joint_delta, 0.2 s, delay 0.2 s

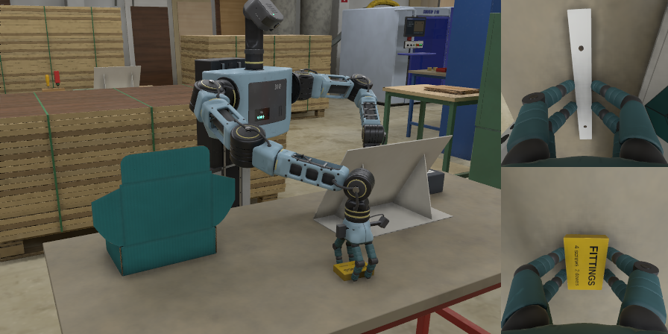R joints 68 24 -75 45 72 -80 47, 607 -245 814, 0 0 -100, 89 -45 0, 49, tips 19 -31 131, 19 34 131, -19 33 131, -19 -32 131. L joints 83 73 -113 123 71 -67 -146, 359 284 815, 0 0 -100, 94 -35 0, 21, tips 19 16 131, 19 -21 131, -19 -19 131, -19 18 131. Torso joints 698. Base. Camera 1125 -1204 1388, -64 71 -28, 74 67 0

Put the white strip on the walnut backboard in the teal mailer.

R508513503525501485510485t500510498i500482496m500482496r500516497 L512513509515511484496483t500490496i500517494m500517494r500485494 B500500500
